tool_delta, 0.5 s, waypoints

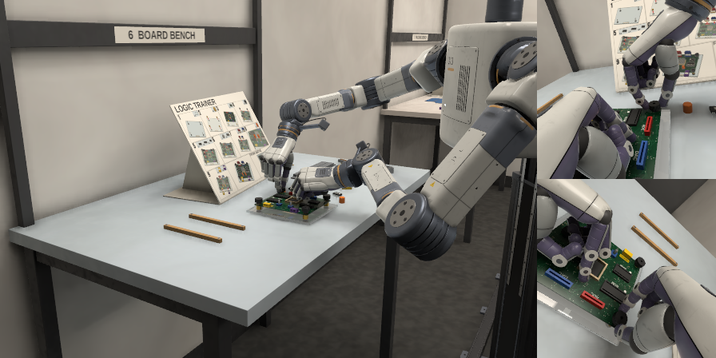R 33 393 1339, 0 100 0, -53 -1 -85, 5, tips 12 33 124, 18 61 126, 6 45 70, -10 41 62, -22 41 56. L 87 403 1274, -33 80 50, 92 39 -3, 0, tips 21 -44 81, 17 -51 125, 6 -44 74, -10 -40 66, -22 -39 59. Base. Camera 433, 0 27 96, 100 0 0

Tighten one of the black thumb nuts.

R498500502500500500508t503494500i498505500m500500499r500500500l500500500 L492503514498498499500t500500500i498493501m500500500r500500500l500500500 B500500500
